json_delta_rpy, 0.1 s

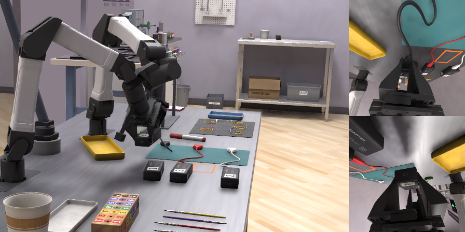R 342 -29 80, 6 62 -78, -100 4 -5, 48. L 340 82 85, 3 -43 -90, 100 -3 5, 19. Camera 860 -1656 484, -25 95 -19, 97 26 3

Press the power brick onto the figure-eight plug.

{"right": {"position": {"x": -1.1, "y": 0.4, "z": -0.2}, "rotation": {"roll": -0.1, "pitch": 0.0, "yaw": 0.1}, "grip": 0.50}, "left": {"position": {"x": -1.5, "y": 0.6, "z": -0.1}, "grip": 0.12}}
